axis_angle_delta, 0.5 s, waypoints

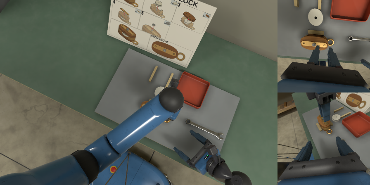R 395 -67 119, 21 77 -60, 97 -26 0, 80. L 451 64 111, 0 0 -100, 0 -100 0, 30. Base. Camera 281 79 950, 22 12 -97, 51 -86 1

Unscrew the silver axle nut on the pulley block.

right position: -0.1 0.0 0.0
left position: -0.1 0.0 0.1; rotation: 0.24 -0.97 -0.07 0.1
base: 0.8 0.1 4.9
